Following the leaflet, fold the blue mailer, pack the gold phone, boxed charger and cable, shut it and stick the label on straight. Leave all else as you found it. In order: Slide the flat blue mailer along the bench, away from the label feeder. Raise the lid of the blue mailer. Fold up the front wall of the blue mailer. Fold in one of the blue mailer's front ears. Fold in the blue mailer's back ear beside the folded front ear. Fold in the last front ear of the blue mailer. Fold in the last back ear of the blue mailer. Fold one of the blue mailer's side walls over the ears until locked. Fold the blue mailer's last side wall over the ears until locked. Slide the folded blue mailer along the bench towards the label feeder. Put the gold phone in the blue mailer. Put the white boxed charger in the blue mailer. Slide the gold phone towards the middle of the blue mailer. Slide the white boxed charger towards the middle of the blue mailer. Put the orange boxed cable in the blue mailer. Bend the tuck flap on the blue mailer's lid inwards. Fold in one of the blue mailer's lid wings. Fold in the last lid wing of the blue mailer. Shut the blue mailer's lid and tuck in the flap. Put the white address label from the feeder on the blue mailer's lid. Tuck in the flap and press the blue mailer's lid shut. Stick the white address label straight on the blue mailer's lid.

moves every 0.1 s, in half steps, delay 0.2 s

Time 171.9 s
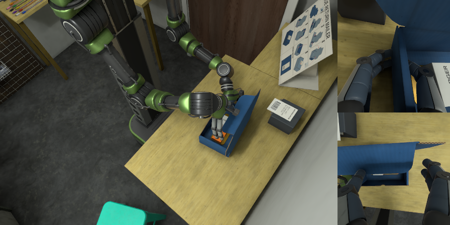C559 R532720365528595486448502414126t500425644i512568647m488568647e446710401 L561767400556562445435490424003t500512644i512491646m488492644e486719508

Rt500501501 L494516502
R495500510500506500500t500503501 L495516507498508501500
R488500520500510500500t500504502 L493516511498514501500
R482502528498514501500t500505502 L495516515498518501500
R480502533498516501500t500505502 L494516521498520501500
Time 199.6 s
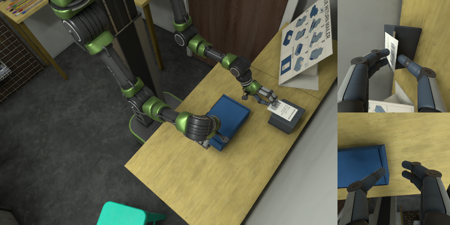C559 R515733354500600500433500425033t500474646i512525647m488524646e444709396 L592753404572531438477595521015t500516645i512485646m488483646e496718497

Lt500495500i500505500m500504500
Lt500495500i500505500m500504500
Lt500495500i500505500m500504500
Li500505500m500504500
Li500500499m500504501
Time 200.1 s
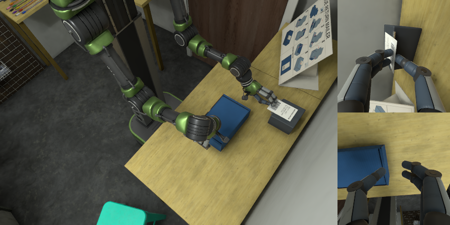C559 R515733354500600500433500425033t500474646i512525647m488524646e444709396 L592753404572531438477595521001t500508646i512491647m488488646e496718497

Lt500499499i500500499m500504500
Lm500505500
Lt500495498i500505499m500502499
L498496501t500490496i500508497m500505497
L492486506t500487494i500510496m500507496
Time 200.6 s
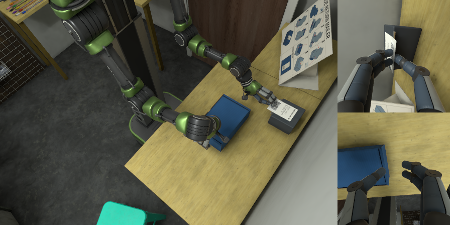C559 R515733354500600500433500425033t500474646i512525647m488524646e444709396 L592753404572531438477595521000t500508646i512491647m488492647e496718497

L483470514m500508496
L464446531t500489495
L446422544t500491496i500510496m500509496
L434402546
L425396538
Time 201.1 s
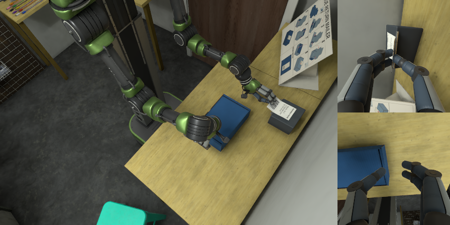C559 R515733354500600500433500425033t500474646i512525647m488524646e444709396 L589748406572531438477595521000t500505645i512492647m488492646e492718501

L408418510
L390448479
L376474456
L367488446
L364494443500502500500
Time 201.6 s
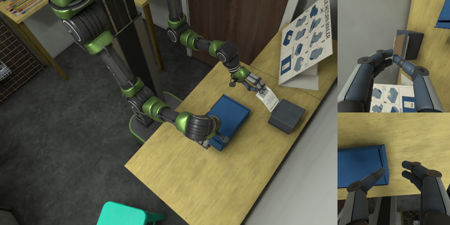C559 R515733354500600500433500425033t500474646i512525647m488524646e444709396 L572732409572532438477595521000t500505645i512493647m488492646e485719508

L364496440
L364496440
L364498440
L366500441
L373504443
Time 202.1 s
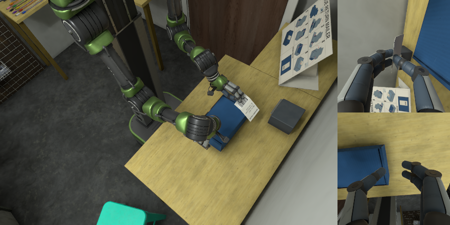C559 R515733354500600500433500425033t500474646i512525647m488524646e444709396 L546731398572531438477595522000t500505645i512493647m488492646e485719508

L404520458
L440532475
L471530491498502501500
hold
L496508501t500492497i500510496
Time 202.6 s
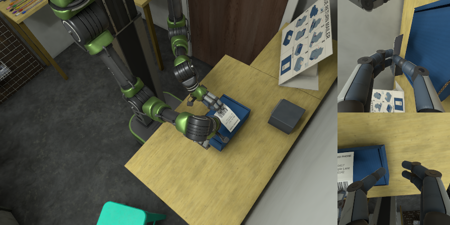C559 R515733354500600500433500425033t500474646i512525647m488524646e444709396 L526735389571531438477595521000t500505645i512493647m488492646e486719504

hold
hold
hold
L495506507
L489516512501502502500
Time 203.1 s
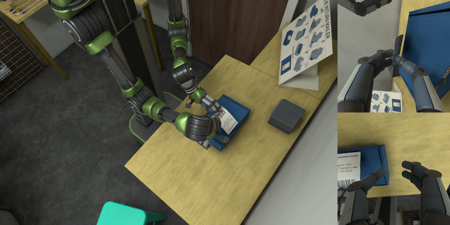C559 R515733354500600500433500425033t500474646i512525647m488524646e444709396 L526736388571531437477595521000t500505645i512493647m488492646e486719505

L485522516
L483526517503502503500
L483526517505500506500
L483526517511500509500
L482526516513500512500
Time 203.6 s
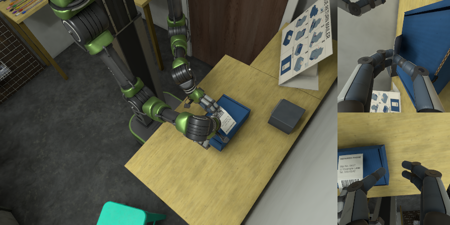C559 R515733354500600500433500425033t500474646i512525647m488524646e444709396 L524740390570533436476594522000t500505645i512493647m488492646e485719507

L483526514515500514500
L488518510510500512500
L494510508
hold
hold
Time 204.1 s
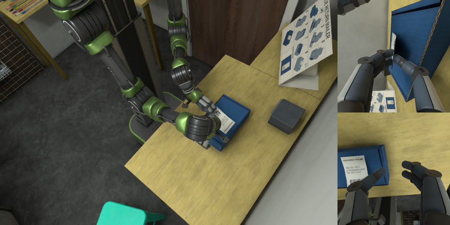C559 R515733354500600500433500425033t500474646i512525647m488524646e444709396 L521745393567543439469590529000t500505645i512493647m488492646e485719507

hold
hold
Lt500492497i500511495
R513504518
R539514548
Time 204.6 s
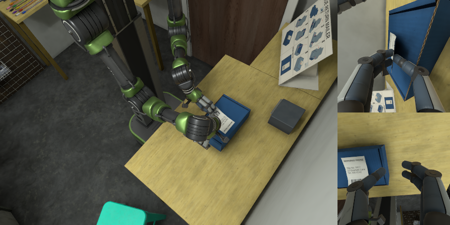C559 R515733354500600500433500425033t500474646i512525647m488524646e444709396 L520745393567544440468590530000t500505645i512493647m488492646e485719507

R562524579
R576530595
R581532601
R583534603
R574542592
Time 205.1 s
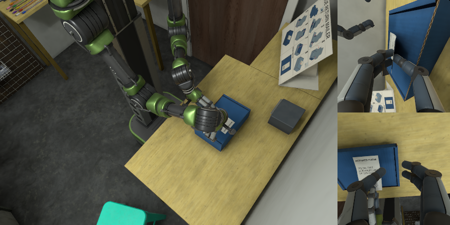C559 R526738367499600500433499425033t500474646i512525647m488524646e447709401 L521745393567544440468590530000t500505645i512493647m488492646e485719507

R554560569
R532570544
R515568521
R505550509
R500530503
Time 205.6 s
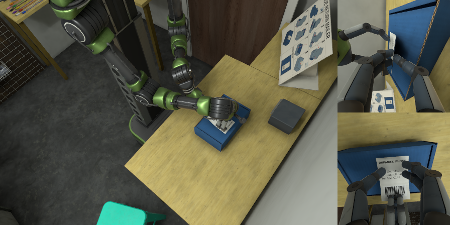C559 R536748379499600500433499425033t500474646i512525647m488524646e450709405 L521745393567544440468590530000t500505645i512493647m488492646e485719507

hold
Rt500498500
Rt500497501
Ri500498501
Rt500498501i500500501
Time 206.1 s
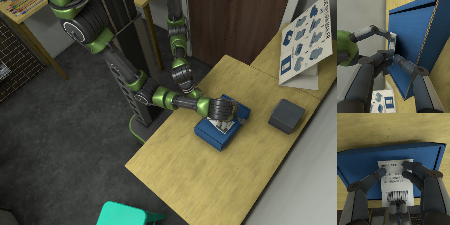C559 R537750380501600499433500425033t500475644i512526646m488524646e449710406 L521745393567544440468590530000t500506646i512494647m488493646e485719506

Rt500502500i500498500m500498500
Rt500505499i500495500m500495499
Rt500507499m500494499 Lt500495498i500505498m500504498
Rt500507498i500493499 L497496500t500501500i500501500m500501500
Rt500506499 L497494500t500502500i500498500m500498500
R496518501t500502500i500495500m500500501 L499492498t500503500i500497500m500497500
Rt500498501i500498501m500502501 L498492501t500503500i500496500m500495500
